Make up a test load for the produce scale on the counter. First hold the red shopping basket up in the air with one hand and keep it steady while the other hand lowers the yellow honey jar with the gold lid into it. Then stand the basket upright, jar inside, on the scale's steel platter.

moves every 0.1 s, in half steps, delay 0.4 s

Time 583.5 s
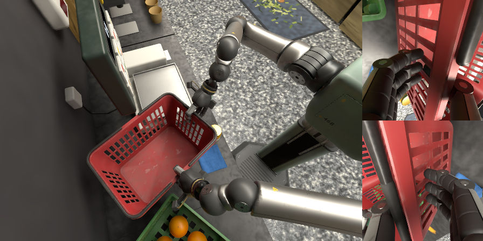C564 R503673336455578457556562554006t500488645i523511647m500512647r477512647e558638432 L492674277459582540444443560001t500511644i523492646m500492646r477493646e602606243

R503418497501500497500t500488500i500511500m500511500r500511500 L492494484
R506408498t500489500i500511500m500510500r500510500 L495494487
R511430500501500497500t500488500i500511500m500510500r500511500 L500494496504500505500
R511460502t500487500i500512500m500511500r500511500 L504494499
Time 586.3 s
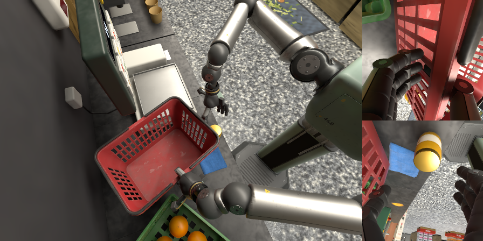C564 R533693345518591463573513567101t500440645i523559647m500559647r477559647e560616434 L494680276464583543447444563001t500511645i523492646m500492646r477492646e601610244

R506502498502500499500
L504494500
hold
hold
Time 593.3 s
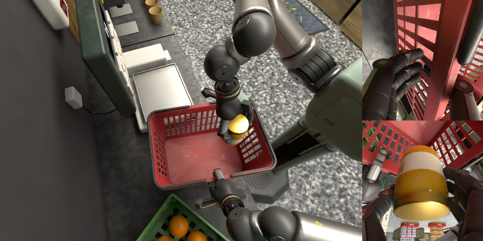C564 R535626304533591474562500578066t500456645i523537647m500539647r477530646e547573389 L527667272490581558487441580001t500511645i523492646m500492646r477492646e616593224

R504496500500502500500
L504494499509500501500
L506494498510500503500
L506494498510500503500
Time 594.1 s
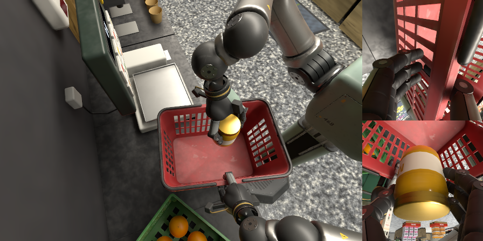C564 R530622302532591474563500578066t500456645i523537647m500539647r477530646e551567384 L533662269493580559491440580001t500511645i523492646m500492646r477492646e621590220

R506496500 L507496502509500501500
R508496499 L507498502
hold
hold
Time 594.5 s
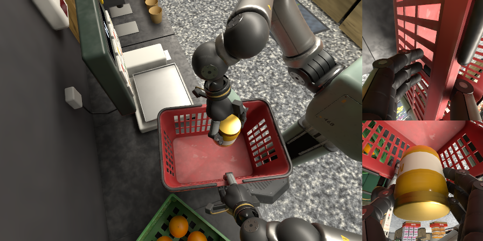C564 R530622302532591474563500578066t500456645i523537647m500539647r477530646e551567384 L533662269493580560491439579001t500511645i523492646m500492646r477492646e621590220

hold
R505502502
R505514502
R505530502
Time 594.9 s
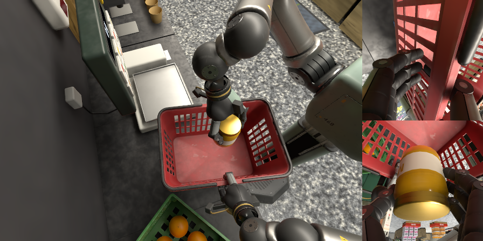C564 R530622302532591474563500578066t500456645i523537647m500539647r477530646e551567384 L533663270493579561491439578001t500511645i523492646m500492646r477492646e621591219

R505546502
R504566505
R504582505e473544520
R504590505e474544516
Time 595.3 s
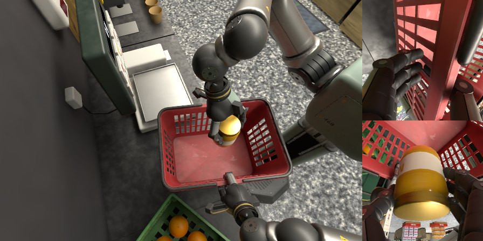C564 R530624302532591474563500578066t500456645i523537647m500539647r477530646e550568385 L533663270493579561491439579001t500511645i523492646m500492646r477492646e621591219

R504594505e474544512
R505594502e469554507
R507594502e467560502
R504594500e468562499
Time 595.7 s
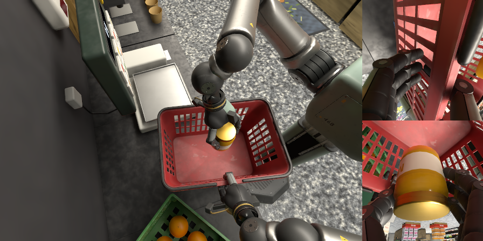C564 R530639303532591474563500578066t500456645i523537647m500539647r477530646e545577390 L533663270493579561491439579001t500511645i523492646m500492646r477492646e621591219

R504590500e473556495
R504578500
R504564500
R504548500e486532492
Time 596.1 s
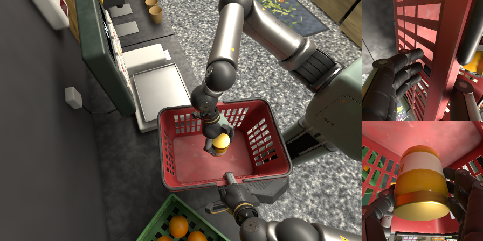C564 R530662304532591474563500577066t500456645i523537647m500539647r477530646e538589392 L533663270493579561491439579001t500511645i523492646m500492646r477492646e621591219

R504536500e487534494
R504526500
R504518500
R504512500
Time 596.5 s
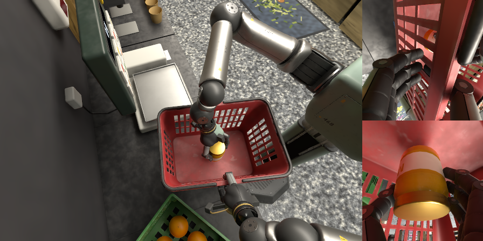C564 R530680304532591474563500577066t500456645i523537647m500539647r477530646e534599392 L533663270493579561491439579001t500511645i523492646m500492646r477492646e621591219

R504506500
hold
L504490499511500502500
L506490498514500503500
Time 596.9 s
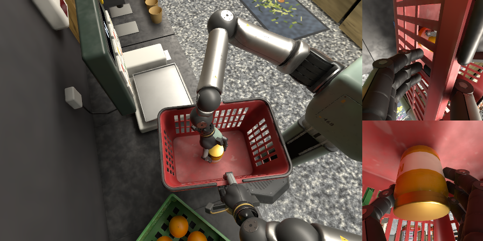C564 R530688304532591474563500577066t500456645i523537647m500539647r477530646e532604392 L533663270493579561491439579001t500511645i523492646m500492646r477492646e621591219

R504496500 L506490498516500503500
L506488498516500503500
L504488499516500503500
Li500516493
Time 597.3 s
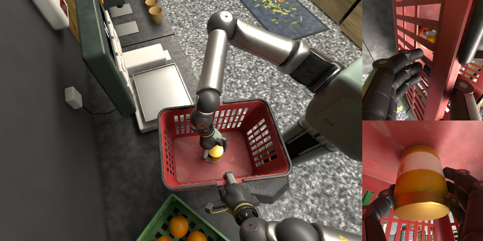C564 R530689304532591474563500577066t500456645i523537647m500539647r477530646e532605392 L533663270493578562491438578002t500511645i523492647m500492647r477492646e621592218

hold
R504498500498498501500
L506490498
hold
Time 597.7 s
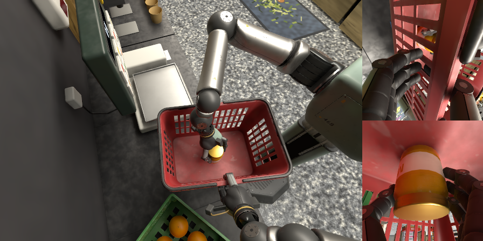C564 R530689303532591474563500577066t500456645i523537647m500539647r477530646e532605392 L533663270492576565492435576003t500511645i523491647m500491647r477491647e622593217

R506502500t500522497i500487498m500487498r500488498
Rt500507500i500496500m500496500r500496500
Rt500499500i500501500m500501500r500501500
hold
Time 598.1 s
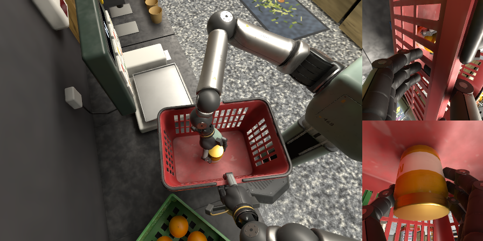C564 R530689304532591474563500578066t500455645i523537647m500539647r477530646e532605392 L533663270492576564492435576003t500511645i523491647m500491647r477491647e622593217

Ri500501500m500501500r500501500
Rt500501500i500501500m500501500r500501500
R504498500t500498500i500503500m500503500r500503500
Rt500494500i500509500m500507500r500510500
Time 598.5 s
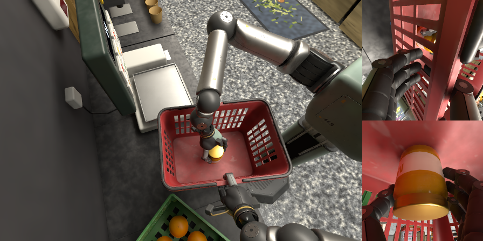C564 R530690303532591474563500578069t500454645i523538647m500540647r477531647e532605392 L533663270492576564492435576003t500511645i523491647m500491647r477491647e622593217

Rt500490500i500512500m500509500r500518499 L506490498511500502500
Rt500489500i500513500m500511500r500520500
Rt500489500i500512500m500512500r500518500
Rt500490500i500510500m500511500r500514500
Rt500494500r500508500
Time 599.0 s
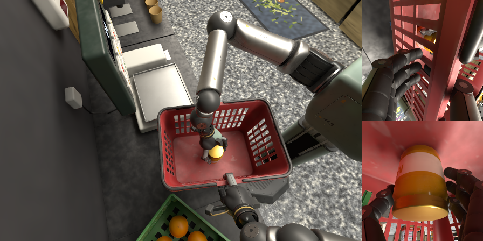C564 R530690304532591474563500578074t500451645i523542647m500543647r477534647e532605392 L533662270492576565492435576003t500511645i523491647m500491647r477491647e622593217

Rt500498500
Rt500501500
hold
hold
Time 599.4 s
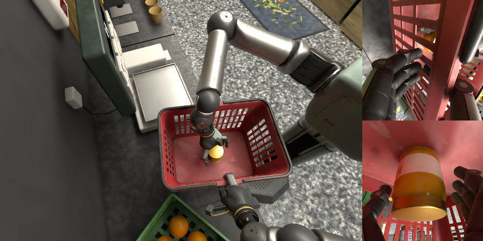C564 R530690304532591474563500578100t500439645i523556647m500556647r477556647e532605392 L533662269492576564492435576003t500511645i523490647m500490647r477490647e622593217

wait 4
R504496499
hold
hold
hold
R504488500t500504500i500497500m500497500r500497500
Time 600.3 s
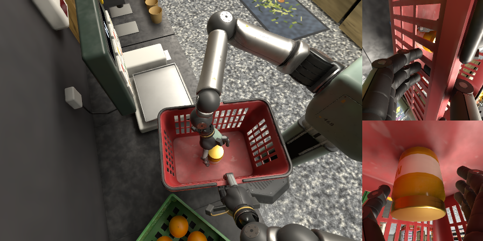C564 R530690303532591474563500578104t500438645i523559647m500560647r477560647e532605392 L533662269492576564492435576003t500511645i523490647m500490647r477490647e622593217

R504476500t500507500i500494500m500494500r500494500
R504456500t500511500i500490500m500490500r500491500
R504438499t500510500i500489500m500489500r500489500
R506416498t500508500i500488500m500488500r500489500
R506400500502498499500t500506500i500488500m500488500r500489500e512454491
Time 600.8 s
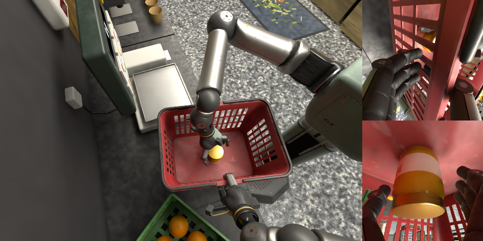C564 R530688304532591474563500578101t500440645i523558647m500559647r477559647e532605392 L533662269492576564492435576003t500511645i523490647m500490647r477490647e622593217

R504392500502496499500t500505500i500488500m500488500r500489500e515446484
R506390498500494500500t500506500i500495500m500490500r500489500e520438480
R506390498500494500500t500508500i500495500m500495500r500495500e528428477
R504390500501494502500t500509500i500496500m500496500r500495500e535420474
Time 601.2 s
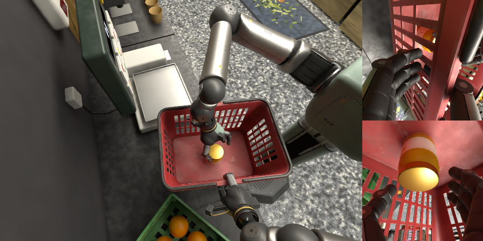C564 R530673303532591474563501578079t500450645i523546647m500546647r477547647e533600393 L533662270492576565492435576003t500511645i523490647m500490647r477490647e622593217

R505402502501494502500t500509500e533432475
R507414502499494503500t500502500m500496500r500496500e532442477 L508492499
R507434506496490506500t500510498i500493499m500493499r500493499e528458490 L511492496510502503500
R506448511493488509500t500502500i500499500m500500499r500500499e522474502 L514492493507502502500
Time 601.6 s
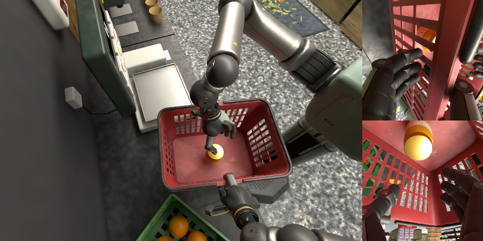C564 R530650303533591475559500580062t500456645i523537647m500536647r477536647e539587391 L533662269492576565492435576003t500511645i523490647m500490647r477490647e622593217

R510464515490486512500t500504500i500499500m500500499r500499500 L517492487507502502500
R513478519487482516500t500500501i500503500m500503500r500503500 L520494484
R517490523484478519500i500502500 L522494479510502503500
R520498525482476521500m500502501 L524492474
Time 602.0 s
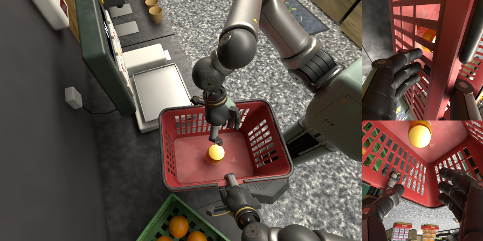C564 R530633305531592475554505584050t500463645i523532646m500531646r477531646e546574389 L534663269493576564493436576003t500511645i523490647m500490647r477490647e622592217

R521506528483476523500 L525494469511502502500
R524514530483478523500 L524498472513504501500i500517492m500517492
R525518533481478524500e498568563 L523498470
R525520533481478524500e494580560 L524498472511502502500
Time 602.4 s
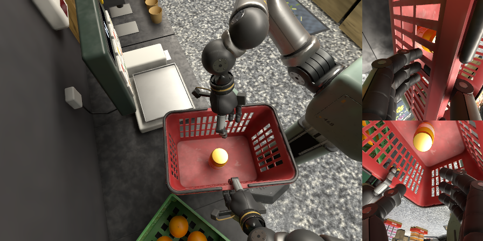C564 R532629309524592468540521589051t500464645i523534647m500533646r477533646e549575397 L538663265493578563494437577003t500511645i523490647m500490647r477490647e625591215

R528520536483480523500e499582554 L524498472511502502500
R530518534485480523500e503580548 L524498474
R527516528486484520500e507568536 L521496477511502500500
R525512521488488515500e506558528 L519494482
